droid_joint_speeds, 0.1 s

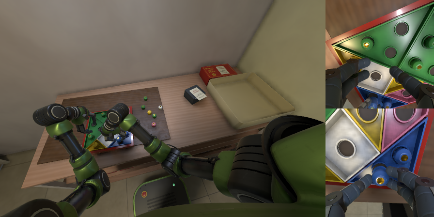R joints -42 22 104 32 -98 137, 425 168 68, 1 0 -100, 13 -99 0, 20, tips 0 -19 145, 12 18 147, -12 18 147. L joints 17 15 125 29 -108 150, 510 296 120, 0 0 -100, 86 -50 0, 32, tips 0 25 146, 12 -24 147, -12 -24 146. Torso joints 517. Base. Camera 105 -17 714, 58 -15 -80, -25 -97 0

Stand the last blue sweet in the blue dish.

[0.00, -0.03, -0.07, -0.01, 0.09, -0.05, 0.96, 0.000, 0.000, 0.000, 0.000, 0.000, 0.000, 0.000, 0.000, 0.000, 0.00, 0.00, 0.00, 0.00, 0.00, 0.00, 0.74, 0.000, 0.000, 0.000, 0.000, 0.000, 0.000, 0.000, 0.000, 0.000, 0.000, 0.000, 0.000, 0.00]
